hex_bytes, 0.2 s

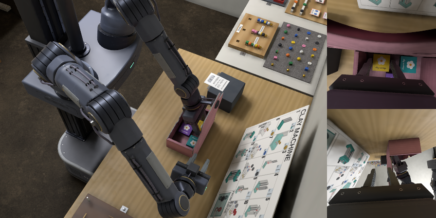R 123 998 475, 42 42 80, -89 0 46, 34. L 147 1098 668, 30 94 -16, -46 0 -89, 54. Base. Camera 1896, 0 83 56, 100 0 0

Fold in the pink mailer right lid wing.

7CB8D484D800800800B137F37FC81480080080082C800800800
